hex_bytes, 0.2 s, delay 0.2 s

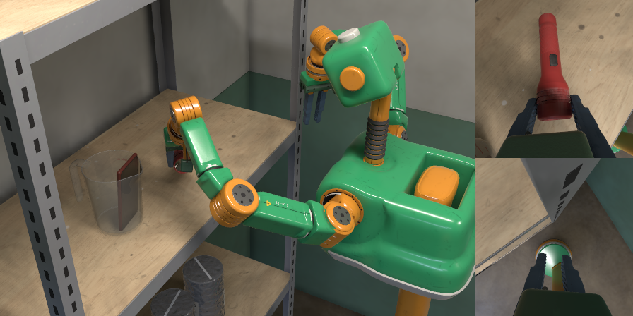R 178 785 1368, -6 99 15, 94 1 35, 20. L -136 770 1159, -12 84 52, 98 1 21, 43. Camera 847, -1 55 83, 100 2 0

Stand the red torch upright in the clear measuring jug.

800800800800800800C0F82976C7049277559FA9CC
